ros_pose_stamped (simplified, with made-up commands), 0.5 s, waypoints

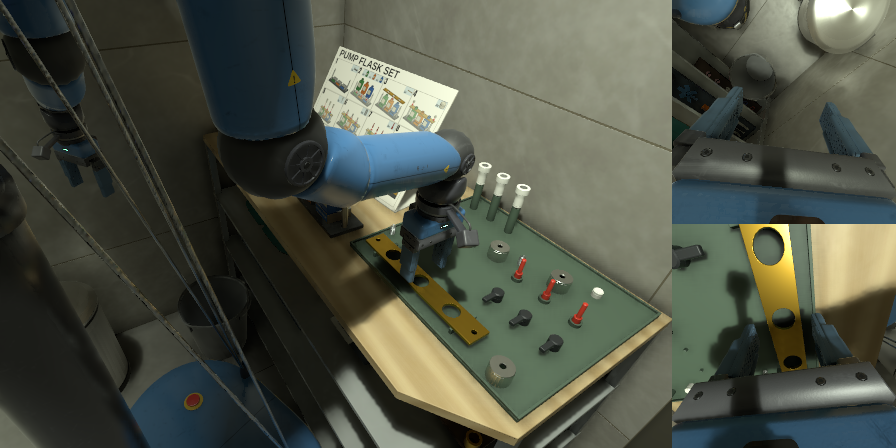R 406 -255 784, 0 0 -100, -95 31 0, 64. L 144 510 744, 0 0 -100, -30 95 0, 94. Base. Camera -111 -480 1290, 61 51 -61, 66 -75 2
right_pose: {position: {x: 0.4064, y: -0.2549, z: 0.7842}, orientation: {x: -0.587, y: 0.810, z: 0.000, w: 0.001}}
right_gripper: {position: 0.0642}
left_pose: {position: {x: 0.1437, y: 0.5102, z: 0.7437}, orientation: {x: 0.151, y: -0.989, z: 0.000, w: 0.000}}
left_gripper: {position: 0.0940}
base: {forward: 0.0000, left: 0.0000, turn_left: 0.000}

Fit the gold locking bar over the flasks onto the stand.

right_pose: {position: {x: 0.4079, y: -0.2536, z: 0.7562}, orientation: {x: -0.589, y: 0.808, z: 0.000, w: 0.003}}
left_pose: {position: {x: 0.1443, y: 0.5095, z: 0.7441}, orientation: {x: 0.145, y: -0.989, z: 0.002, w: 0.000}}
base: {forward: -0.0001, left: 0.0002, turn_left: 0.001}
